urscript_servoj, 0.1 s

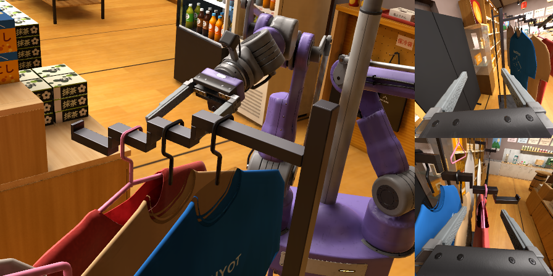R joints 12 -12 65 128 -25 57, 511 -363 1413, 80 -51 -32, -54 -84 0, 79. L joints 43 -45 75 90 68 84, 339 190 1345, 91 -42 -7, -42 -90 -8, 80. Torso joints 329. Camera 1273 -231 1797, -88 -9 -46, -14 99 8
servoj([0.2081, -0.2118, 1.1344, 2.2380, -0.4342, 0.9893]) # right
rq_move(2) # right
servoj([0.7510, -0.7779, 1.3095, 1.5730, 1.1818, 1.4612]) # left
rq_move(0) # left
set_torso([0.329])

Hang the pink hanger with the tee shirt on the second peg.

servoj([0.1779, -0.2579, 1.0434, 2.2344, -0.4658, 1.0056]) # right
rq_move(1) # right
servoj([0.7487, -0.7773, 1.3096, 1.5723, 1.1794, 1.4615]) # left
